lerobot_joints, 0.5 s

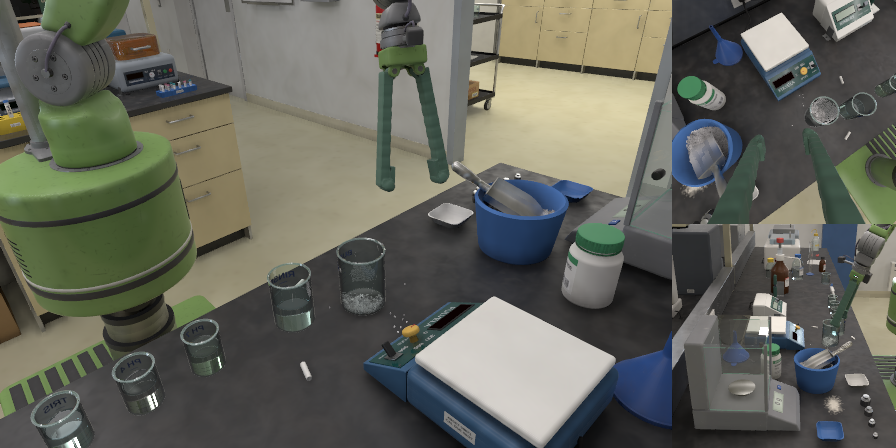R joints 44 36 94 -23 48 -94, 452 -496 194, -15 -26 -95, -90 43 2, 76. Torso joints 114. Camera -141 -1017 547, 54 68 -49, 76 -65 -7
{"j1.pos": 44.0, "j2.pos": 35.7, "j3.pos": 94.2, "j4.pos": -22.9, "j5.pos": 48.1, "j6.pos": -93.8, "grip.pos": 55, "t1.pos": 114.4}

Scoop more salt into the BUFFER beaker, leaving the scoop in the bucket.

{"j1.pos": 41.2, "j2.pos": 37.1, "j3.pos": 88.0, "j4.pos": -17.1, "j5.pos": 47.3, "j6.pos": -117.5, "grip.pos": 42, "t1.pos": 114.4}
